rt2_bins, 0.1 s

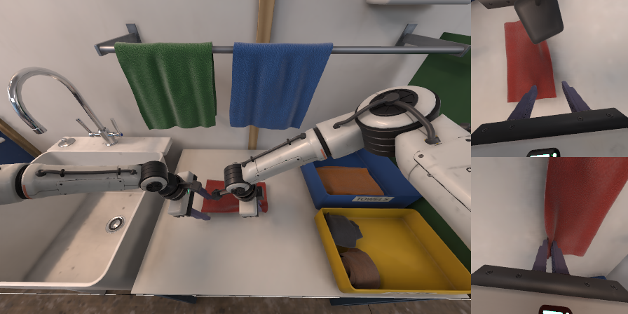R 438 -85 805, 19 -32 -93, 98 -2 21, 11. L 432 105 813, 15 -38 -91, -98 2 -17, 66. Base. Head 0 45. Camera 151 0 1359, 71 0 -71, 0 -100 0

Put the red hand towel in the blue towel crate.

0 128 128 128 128 128 128 238 129 127 125 128 128 128 124 128 128 128 128 128
